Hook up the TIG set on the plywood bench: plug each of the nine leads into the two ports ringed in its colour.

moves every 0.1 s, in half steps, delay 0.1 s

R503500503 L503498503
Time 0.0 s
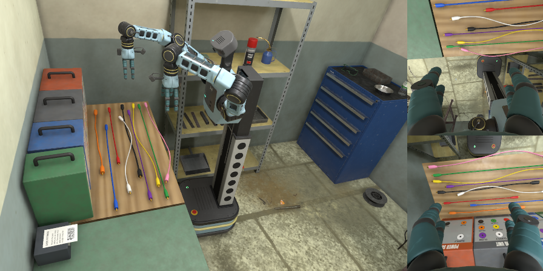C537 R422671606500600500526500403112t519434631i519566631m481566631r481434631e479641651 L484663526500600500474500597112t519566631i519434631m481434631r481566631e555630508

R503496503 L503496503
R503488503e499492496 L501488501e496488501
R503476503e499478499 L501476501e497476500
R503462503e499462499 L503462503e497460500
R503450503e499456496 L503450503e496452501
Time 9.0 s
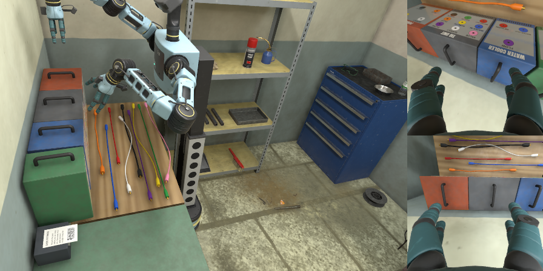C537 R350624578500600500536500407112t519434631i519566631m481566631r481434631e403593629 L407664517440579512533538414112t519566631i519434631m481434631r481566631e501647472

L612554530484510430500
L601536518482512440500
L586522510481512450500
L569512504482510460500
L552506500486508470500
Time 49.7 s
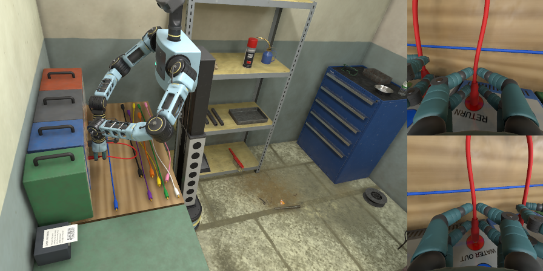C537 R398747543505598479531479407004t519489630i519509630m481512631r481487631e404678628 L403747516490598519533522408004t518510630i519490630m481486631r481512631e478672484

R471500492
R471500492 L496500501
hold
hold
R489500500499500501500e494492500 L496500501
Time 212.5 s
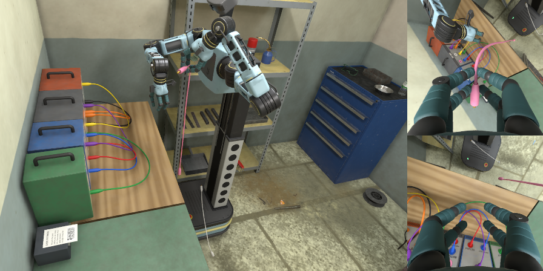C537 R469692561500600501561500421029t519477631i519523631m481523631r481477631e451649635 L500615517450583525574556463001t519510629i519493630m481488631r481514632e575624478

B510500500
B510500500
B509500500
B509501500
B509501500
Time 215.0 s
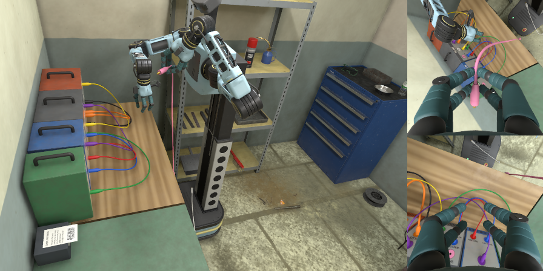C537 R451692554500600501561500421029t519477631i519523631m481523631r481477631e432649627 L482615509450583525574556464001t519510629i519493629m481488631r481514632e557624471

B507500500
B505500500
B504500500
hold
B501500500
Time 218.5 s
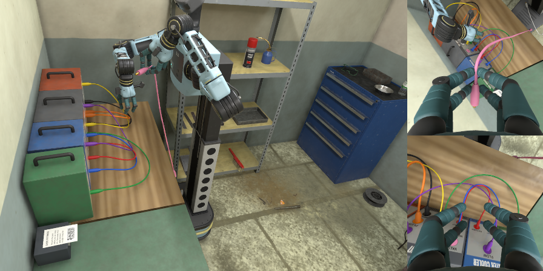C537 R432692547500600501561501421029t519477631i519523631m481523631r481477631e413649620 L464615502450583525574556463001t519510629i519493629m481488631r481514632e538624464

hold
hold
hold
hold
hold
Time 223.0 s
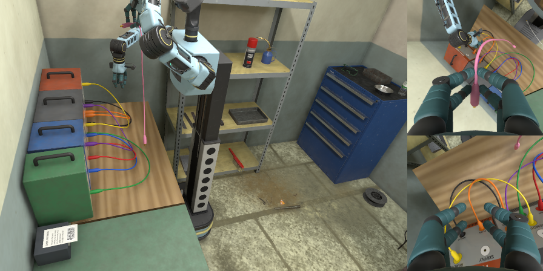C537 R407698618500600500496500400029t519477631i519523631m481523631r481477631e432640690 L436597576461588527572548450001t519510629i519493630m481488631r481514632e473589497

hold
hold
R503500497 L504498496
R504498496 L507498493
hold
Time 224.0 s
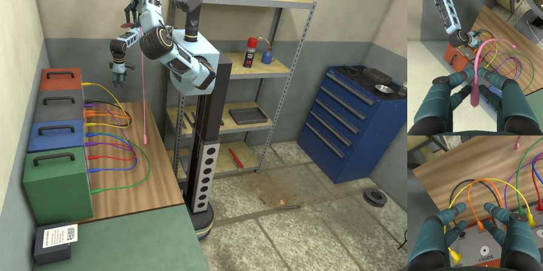C537 R407698618500600500496500400029t519477631i519523631m481523631r481477631e431641690 L437597575461588527572548450001t519510629i519493630m481488631r481514632e473589496

L514498471501500501500
L518498458503500503500
L523498440503500503500t500477486i500534474m500538473r500459471
L528500427504500504500t500482490i500527482m500531481r500466479
L534502411503500506500t500484492i500525485m500529484r500468482e546534429
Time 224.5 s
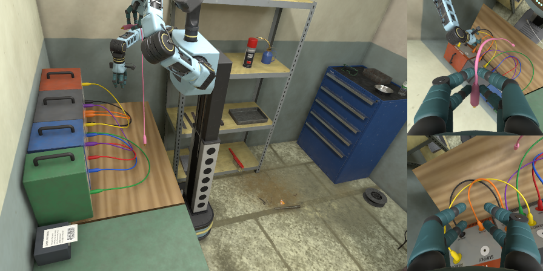C537 R407698618500600500496500400029t519477631i519523631m481523631r481477631e431641690 L439597568460587528571549450001t519510629i519493629m481488631r481514632e476591490

L539504398503500506500t500481490i500529481m500533480r500465478e558540424
L542508390t500479488i500532477m500536476r500461474e568546423
L542514387501500501500t500476486i500535474m500539472r500458470
L542522387t500475485i500536472m500540470r500457468
L541530388499498499500
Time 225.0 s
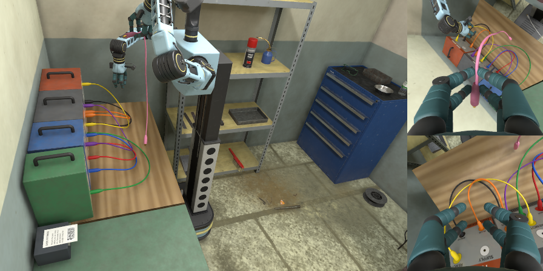C537 R407698618500600500496500400029t519477631i519523631m481523631r481477631e432641690 L446599546456584531569554452001t519510629i519493630m481488631r481514632e489601473

L541540391496498496500
L541546394495498494500
L541552397495498491500
L538556399495496491500
L537560402493496490500
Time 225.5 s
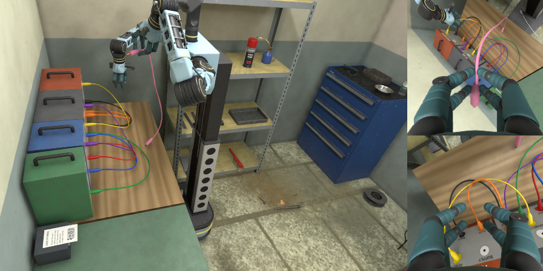C537 R407698617500600500496500400029t519477631i519523631m481523631r481477631e431641690 L455608522458586529571552452001t519510629i519493630m481488631r481514632e509615462

L537564402492496488500
R501500501 L537566405492496488500
L536568406492496488500
L537570411491496487500
L539572412491494487500
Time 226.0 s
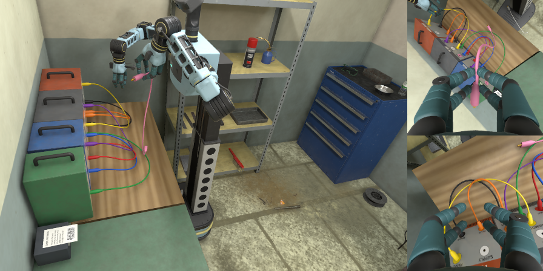C537 R407698617500600500496500400029t519477631i519523631m481523631r481477631e431641690 L462622499464590525576544452001t519510629i519493630m481488631r481514632e534624462

L538576415489494485500e577508530
R503500500 L538580418489492485500
R509504492500504500500 L535582421488492484500
R519510479500512500500 L535584423489490483500
R538522459500524500500 L537588428488490481500
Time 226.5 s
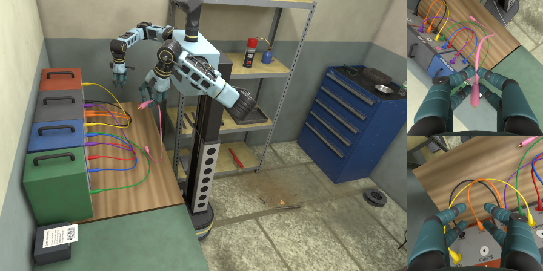C537 R408698617500600500495500400029t519477631i519523631m481523631r481477631e431641690 L471640480473595517582532453001t519510629i519493630m481488631r481514632e552625470

R557534438500536500500 L538590429488488481500
R574544418500546500500 L539592431488488481500
R584550408500554500500 L539590433489488483500
R588554401499556501500e462570404 L540590438489486483500
R590556400499556501500 L543590441491484484500
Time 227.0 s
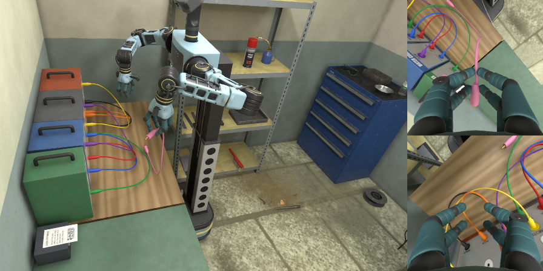C537 R420706603500600501467501406029t519477631i519523631m481523631r481477631e424651678 L479660464485599508589517458001t519510629i519493629m481488631r481514632e560623475

R587558400499552501500 L547588448492482486500
R584560400497550500500 L548584455493480487500
R580564401497548500500 L547576462495480488500
R579568402497544500500 L542568469496482490500e508500506
R576572402499542501500 L535556476496486493500
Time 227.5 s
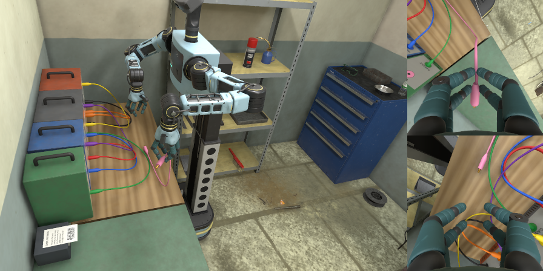C537 R439719579500600501433501426029t519477631i519523631m481523631r481477631e421668653 L489680452496600502595505470001t519510629i519493629m481488631r481514632e563621478

R573572402499540501500 L528544480497488494500
R568568409497536500500 L519530488497492497500
R559562420497532500500 L513518493497494497500t500477486i500534475m500538473r500459471
R546548441497524500500 L507508499t500482491i500527483m500531482r500466480
R530532461497516500500 Lt500488495i500519490m500523489r500474487
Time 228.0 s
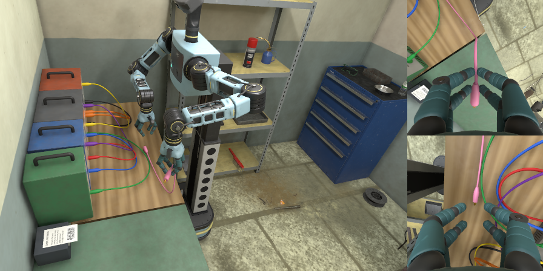C537 R455735558500600502414501449029t519477631i519523631m481523631r481477631e431681630 L495690447500600500598500478001t519510629i519493629m481488631r481514632e564621478

R513516482e511502479 Lt500490495i500517491m500521490r500476488
R504506496499504501500
hold
hold
hold
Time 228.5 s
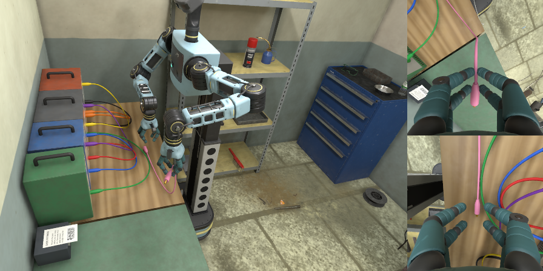C537 R458739552499600501410500456029t519477631i519523631m481523631r481477631e435682625 L495691446501600500598499479002t519510629i519492630m481487631r481514632e563621478

hold
hold
R500500506 L500496506
L500496508
R500500506
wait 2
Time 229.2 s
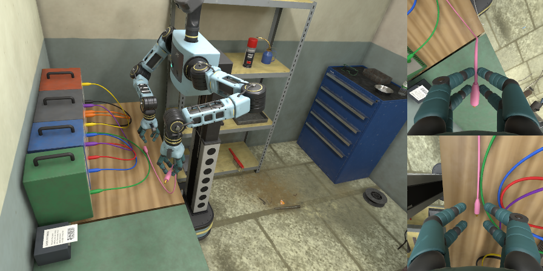C537 R458739553499600501410500456029t519477631i519523631m481523631r481477631e435682625 L495690447501600500598499479002t519510629i519492630m481487631r481514632e564621478

hold
R500508503
R498518504
R496536507499502499500
R493552510499504499500
R490572512
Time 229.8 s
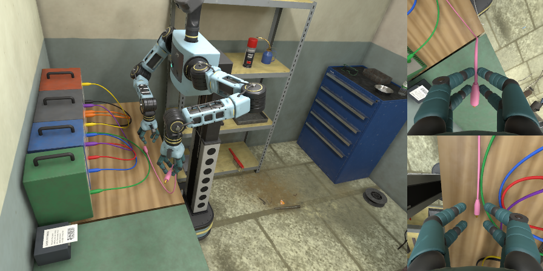C537 R458743553500600501410500456029t519477631i519523631m481523631r481477631e435683626 L495690447501600500598499479002t519510629i519492630m481487631r481514632e564621478

R491584514500504500500
R494584511
R500570508499502501500
R517544509
R529522511e510506502
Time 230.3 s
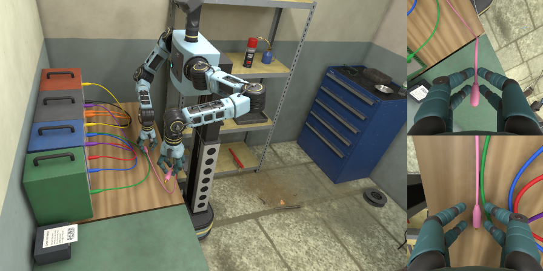C537 R456760555500600501409501459029t519477631i519523631m481523631r481477631e440686627 L495690447501600500598499479002t519510629i519492630m481487631r481514632e564621478

R535510508
R530508500
R524508491i500499500
R515510486
R510510488i500496500
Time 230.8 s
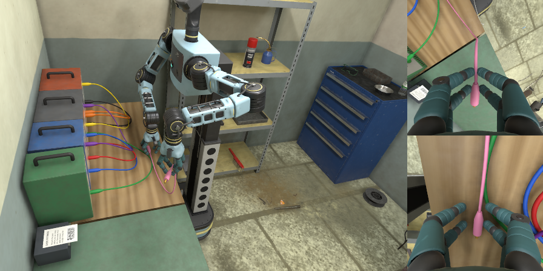C537 R462763555499600500409499459032t519477631i519526631m481523631r481477631e442688626 L495690447501600500598499479002t519510629i519492630m481487631r481514632e564621478

Ri500496501
Ri500496501
R507508499i500495501
hold
R507508499502500496500i500495501
R502508493503504494500
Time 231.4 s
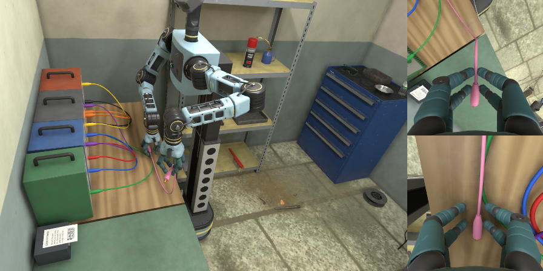C537 R462763554498600500408498460031t519477631i519524630m481523631r481477631e443688625 L495690447501600500598499479002t519510629i519492630m481487631r481514632e563621478

R498508489503510494500i500495501
R499508487503508494500i500495502
R503508492t500505500i500501501m500496500r500504500
Ri500504501
Rt500505500m500495500r500504500
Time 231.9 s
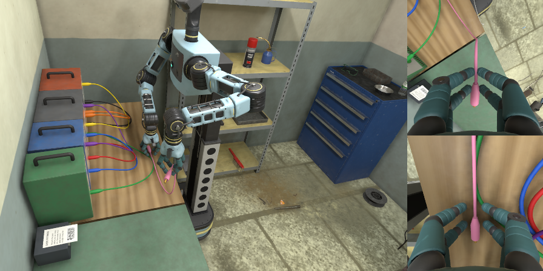C537 R461763552500600501406501465023t519480631i519519630m481521631r481479631e443688623 L495690447501600500598499479002t519510629i519492630m481487631r481514632e563621478

Rt500505500m500496500r500504500
Rt500505500m500496500r500504500
Rt500505500m500496500r500504500
Rt500505500m500496500r500504500
Rm500495500r500504500
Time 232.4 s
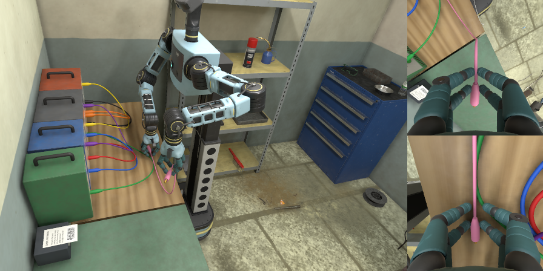C537 R461764552501600501406501465017t519487631i519520630m481515631r481484631e444688623 L495690447500600500598499479002t519510629i519492630m481487631r481514632e564621478

Rt500503499i500498501m500495499r500504499
Rt500511495i500483495m500481492r500519492
Rt500521488i500469485m500467480r500533481
Rt500525484i500460476m500459470r500541471
Rm500459470r500540471
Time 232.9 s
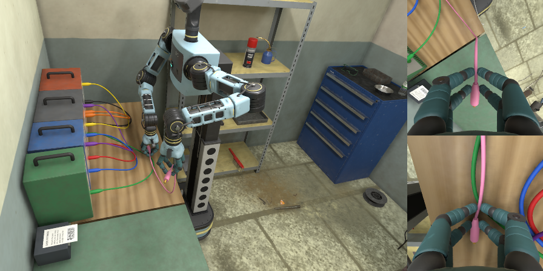C537 R461764552501600501406501465003t519497628i519516628m481513631r481487630e444688623 L495690447501600500598499479002t519510629i519492630m481487631r481514632e563621478

hold
hold
R507496502
R507484502
R507466499
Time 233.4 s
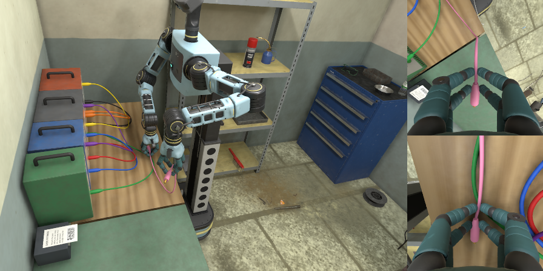C537 R461763552501600501406501465002t519497628i519515628m481513631r481488630e444688623 L495690447501600500598499479002t519510629i519492630m481487631r481514632e564621478

R503452497
R502454496
R501464499
R500480500
hold
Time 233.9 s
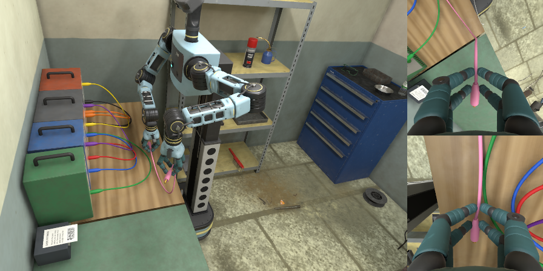C537 R462755551501600501407502464002t519497628i519515629m481513631r481488630e442687623 L495690447501600500598499479002t519510629i519492630m481487631r481514632e564621478

R501498501
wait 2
R499486501500496500500 L494498505500504500500
R494470503500492500500 L487498509499508501500
R489444502500484500500e472482496 L474500516499516501500
R483418502501478501500 L462504521499524501500
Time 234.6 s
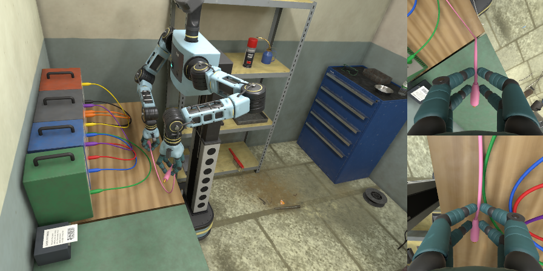C537 R461752551501600501407502462002t519497628i519515629m481513631r481488630e441686623 L494690447500600500597500477002t519510629i519492630m481487631r481514632e563621478

R477392502501472501500 L445510529499532501500
R472376502501466501500 L434518534498540504500
R466370502500460500500 L426532538498542504500
R459372503501452501500 L425542540497542503500t500488495i500519490m500524488r500474487
R446394501501440501500e448440488 L425550540497540503500t500485493i500523486m500528485r500470483
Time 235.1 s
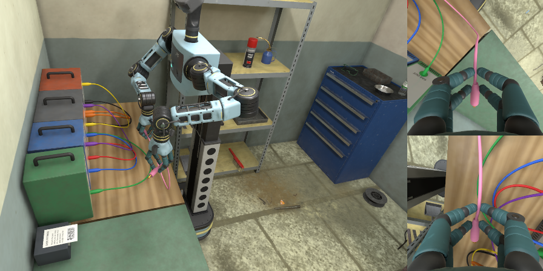C537 R456729550500600501418501443002t519497628i519515629m481513631r481488630e432679622 L482694453499600499588501453002t519510629i519492630m481487631r481514632e555624472

R433420502500430503500 L426554538497538503500t500482491i500527483m500531481r500466480
R424450500500424503500 L428558537498538504500t500480489i500530479m500535478r500463476
R421472500500422503500 L429556538498538504500t500477487i500534476m500538474r500460472
R418488500503420503500 L425550540498538504500t500475485i500536472m500541470r500457468
R418496500501420504500 L421540541496538504500m500540470
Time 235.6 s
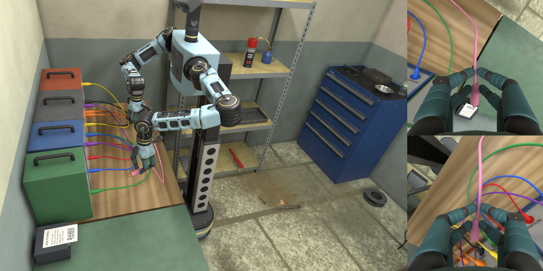C537 R441713550498600501458500409002t519497628i519515629m481513631r481488630e421667623 L465706461497600498570501429001t519510629i519493630m481488631r481514632e540630464

R416498501500422503500 L416528542496538504500
R418498503500426503500 L415516541497536503500
R422500501500436503500 L417510531497530503500
R428502499500444503500 L421508521498524504500
R425508493499456501500 L433512508500516503500e433516502
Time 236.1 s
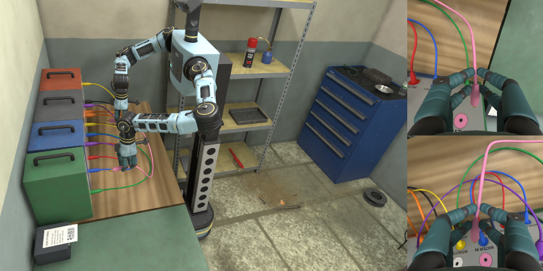C537 R422712550496600500515500401002t519497628i519515629m481513631r481488630e416659626 L446713469494600498547500412001t519510629i519493629m481488631r481514632e522638461

R424514489499466501500 L445514499500510503500
R437518488499480501500 L462512494
R455514490 L476508495
R479508495 L489502497t500477486i500534475m500538473r500459471
R493502498 Lt500482490i500527482m500531481r500466479
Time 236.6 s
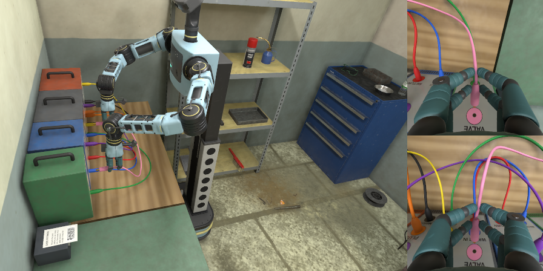C537 R407716547497600499538500408002t519497628i519515629m481513631r481488630e415657624 L434716469493600498540501408001t519510629i519493629m481488631r481514632e511641461

Lt500488494i500519489m500523488r500474486
Lt500489495i500517491m500521490r500476488
hold
hold
R493500501 L493498498499500499500
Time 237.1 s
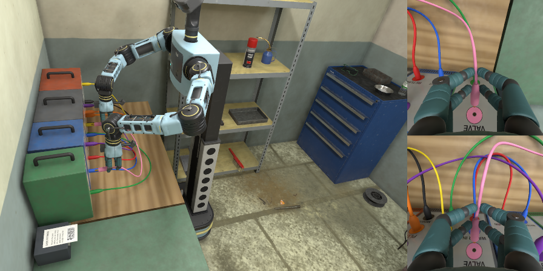C537 R406716546496600498538500408002t519497628i519515629m481513631r481488630e415657624 L433716469493600498540501408002t519510629i519492630m481487631r481514632e511641461

R485500498 L485498495
R475500493500500503500 L475498491
R472500491 L471498489499500499500
R473500492 L475498491
R479498495 L479498495
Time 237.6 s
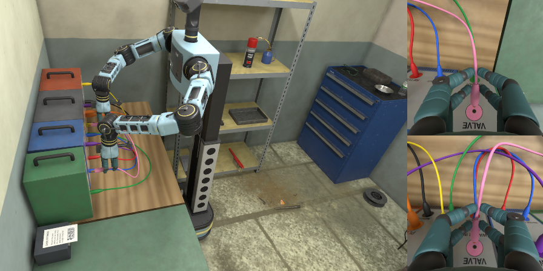C537 R402716545495600498538500408002t519497628i519515629m481513631r481488630e415656622 L429716467494600497540500408002t519510629i519492630m481487631r481514632e507642462

R485498498 L485496495
R489498497 L487496498
L486496497499500501500
L483498497
L480498494t500488495i500519490m500523488r500474487
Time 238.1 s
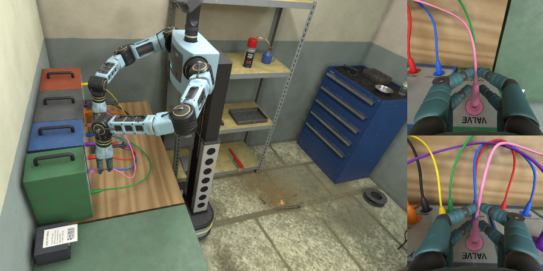C537 R398716543495600498538500408002t519497628i519515629m481513631r481488630e416655620 L425716465494600497540500408002t519510629i519492630m481487631r481514632e503642463

R497500503 L476498492t500485492i500523486m500528484r500470483
L476500492t500482491i500527483m500531481r500466480
R496500501 L473498492t500480489i500530479m500535477r500462476
R492500500 Lt500477487i500533476m500538474r500459472
R486502497 Lt500475484i500536471m500540469r500457467
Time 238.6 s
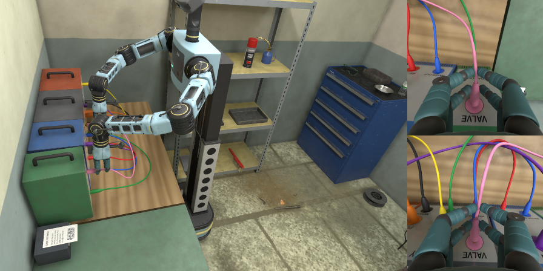C537 R398716544494600498538500408002t519497628i519515629m481513631r481488630e416655619 L423716464494600497540500408001t519510629i519493630m481487631r481514632e499643464

R479502495 L492500500m500540470
R475502493 L500498503
R472500493 L503498503t500475485i500536472
R470498495 Lr500457468
R475498496
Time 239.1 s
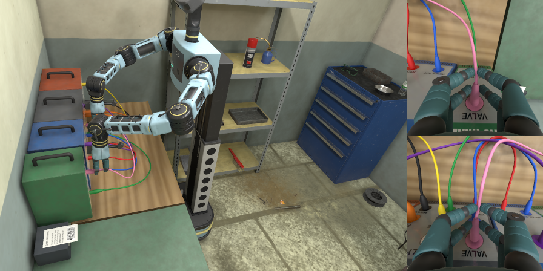C537 R396716543495600498538500408002t519497628i519515629m481513631r481488630e416655617 L422716464494600497540500408001t519510629i519493629m481488631r481514632e499643464

hold
R487502501 L500502503
R494502503 L501502504
R501502504 L504502504
R504502504 L505500506
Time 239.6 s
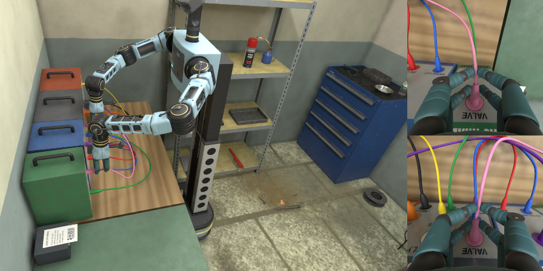C537 R395716542495600498538500408002t519497628i519515629m481513631r481488630e416655617 L422716464493600497540500408001t519510629i519493629m481488631r481514632e500643464

hold
L507498504
hold
hold
L499498501
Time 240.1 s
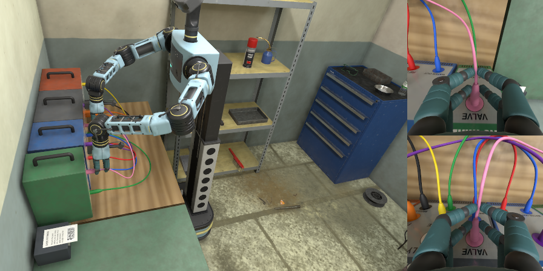C537 R395716542495600498538500408002t519497628i519515629m481513631r481488630e416655618 L422716464493600497540500409001t519510629i519493629m481488631r481514632e501643463

L490498498
R501500504 L486498497
L485498495t500478487i500533476m500537474r500460472
R499500501 Lt500475485i500536472m500540470r500457468
R494500500t500520487r500538472 L489498497
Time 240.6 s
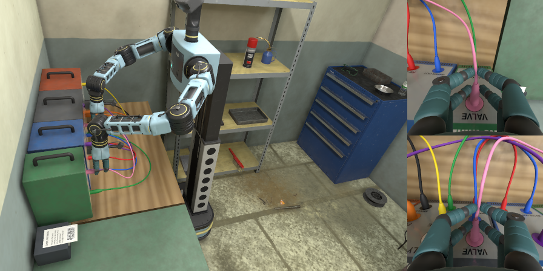C537 R396716543494600498538500408002t519497628i519515629m481513631r481488630e416655618 L422716464494600497540500408001t519510629i519493629m481488631r481514632e499643464

Rt500512492i500473485m500469480r500529481 L494498500t500483491i500526483m500531481r500467479
R497500500t500495500i500491497m500490494r500508495 L499498501t500499498i500504496m500509494r500489493
R499500501t500483503i500506502m500507500r500492500 L501500501t500511501i500487501m500492500r500506499
R500500503t500481504i500509503m500510501r500489501 L503496503t500513502i500484502m500489500r500509499
R501496504t500484503i500512503m500511501r500489501e496492501 L504484504t500513502i500483502m500489501r500509500
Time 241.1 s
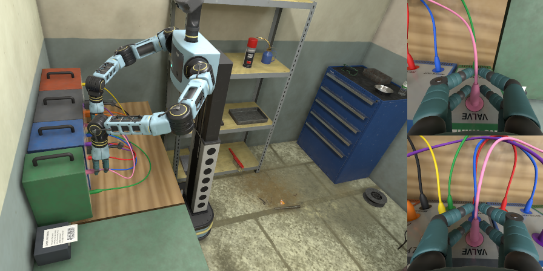C537 R395716542495600498538500408012t519486629i519515629m481516630r481484630e416655618 L422716464494600497540500408011t519515629i519488629m481484630r481517631e499643464

R505490506t500494501i500506501m500507500r500493501 L511468506t500505501i500492501m500494500
R508476506t500499500i500502500m500502500r500498500 L528448507m500498500r500502500
R508466506t500501500m500499500 L552438509i500501500m500501500r500499500
R513454505500498500500r500501500 L588458506
R518450505500496500500 L617490506t500499500
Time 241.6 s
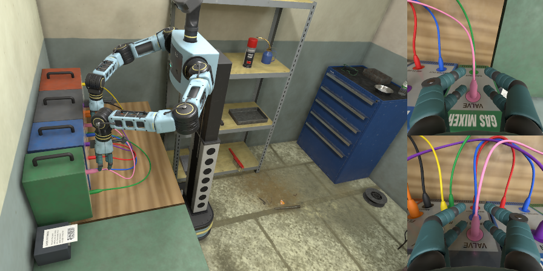C537 R396712543495600498538500408030t519477631i519523631m481523631r481477631e415653619 L427708464493600496540499408030t519523631i519477631m481477631r481523631e505640462

R538452506501492499500 L636516508
R555460506501490499500 L641528508
R570470508500488497500 L641536511502496496500
R576478508502486496500 L638544513
R579484508502484496500 L632554516503492494500
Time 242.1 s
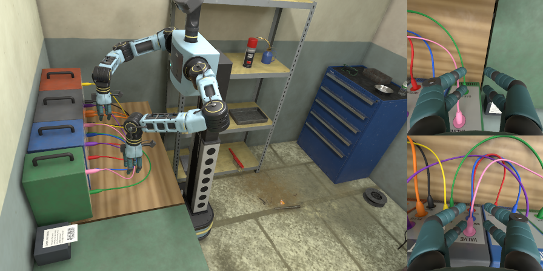C537 R406703543495600498545500411029t519477631i519523631m481523631r481477631e414651621 L457712465494600496541499409029t519522631i519478631m481478631r481522631e531634461

R580484507502484496500 L630560516503492494500
R580486507502484496500 L628564517503490494500e564472525
R579486508502484496500 L627566519503490494500e557474526
R575486507503486497500 L625566520503490494500
R566486507503488497500 L624566519503492494500
